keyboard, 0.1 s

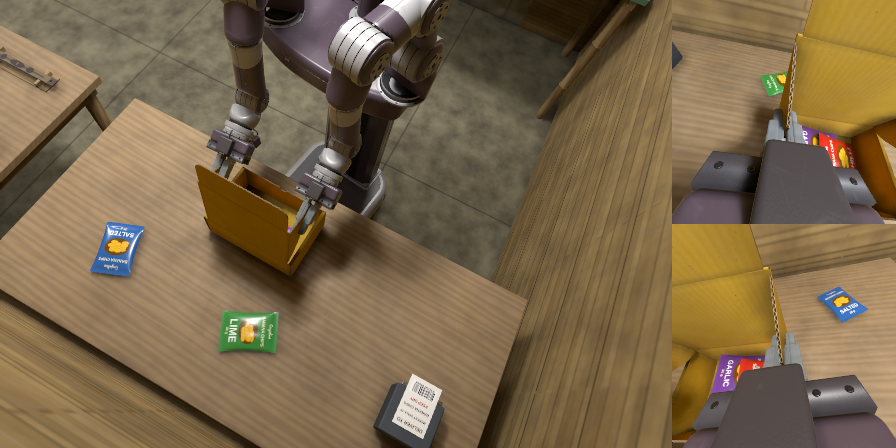R -213 934 499, -38 49 -78, -90 0 43, 7. L -8 937 394, -43 49 -76, -87 0 49, 7. Base. Camera 1114, 8 91 40, 100 -8 0

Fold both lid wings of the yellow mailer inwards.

R> d5 f7 w6 k5 e2 j2 x3 L> d2 f7 w7 k5 q2 j3 x3
